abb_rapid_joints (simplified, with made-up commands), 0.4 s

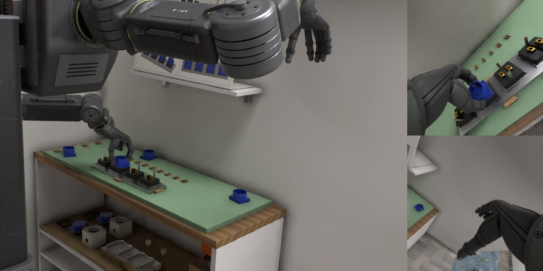R joints -61 81 87 125 85 -81 26, 399 -405 455, 0 0 -100, 100 0 0, 81, tips 13 -10 103, 18 89 104, 3 90 105, -11 90 102, -24 88 86. L joints -8 38 -28 118 3 -61 41, 397 202 65, 1 2 -100, -100 6 -1, 34, tips 12 -15 104, 20 -62 105, 5 -62 105, -9 -36 47, -18 -35 43. Torso joints 919. Base. Camera -501 -945 550, 72 64 -26, 68 -73 6
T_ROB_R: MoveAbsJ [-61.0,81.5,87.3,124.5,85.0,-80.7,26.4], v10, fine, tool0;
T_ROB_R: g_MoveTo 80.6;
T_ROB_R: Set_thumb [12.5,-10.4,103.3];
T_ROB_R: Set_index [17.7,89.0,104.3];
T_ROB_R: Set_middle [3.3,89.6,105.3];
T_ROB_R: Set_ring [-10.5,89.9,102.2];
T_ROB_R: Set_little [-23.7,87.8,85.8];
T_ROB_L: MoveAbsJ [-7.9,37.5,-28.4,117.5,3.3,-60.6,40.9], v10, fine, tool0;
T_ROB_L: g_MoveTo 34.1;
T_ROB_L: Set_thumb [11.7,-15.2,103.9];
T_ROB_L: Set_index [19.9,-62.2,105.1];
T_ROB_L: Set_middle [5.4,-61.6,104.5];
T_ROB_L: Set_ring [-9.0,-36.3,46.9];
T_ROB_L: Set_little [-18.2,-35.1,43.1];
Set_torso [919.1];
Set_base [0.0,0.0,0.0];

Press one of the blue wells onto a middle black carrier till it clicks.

T_ROB_R: MoveAbsJ [-60.9,81.4,87.4,124.5,85.1,-80.7,26.3], v10, fine, tool0;
T_ROB_L: MoveAbsJ [-7.7,37.8,-28.2,118.6,3.9,-61.9,40.7], v20, fine, tool0;
T_ROB_L: g_MoveTo 19.3;
T_ROB_L: Set_thumb [14.0,-35.3,99.2];
T_ROB_L: Set_index [18.9,-51.8,103.3];
T_ROB_L: Set_middle [5.3,-53.2,102.7];
T_ROB_L: Set_ring [-9.1,-36.5,46.6];
T_ROB_L: Set_little [-17.8,-34.2,43.2];
Set_base [-0.1,0.1,0.0];
